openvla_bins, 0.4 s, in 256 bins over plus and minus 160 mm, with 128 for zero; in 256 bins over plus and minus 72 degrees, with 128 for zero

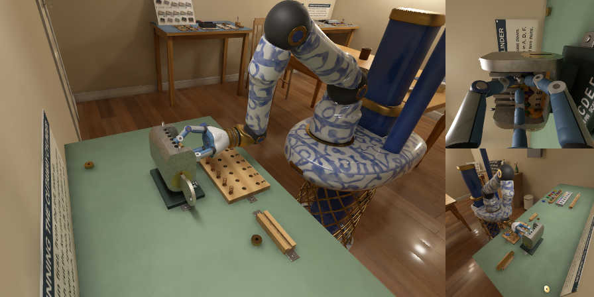R -124 4 683, -89 22 -40, 17 97 15, 21, tips 0 -18 147, 16 9 146, -16 9 146. Base. Camera 514, 7 -81 -58

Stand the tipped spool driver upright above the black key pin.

130 126 127 128 128 128 36 128 128 128 128 128 128 128 128 128 128 128 128
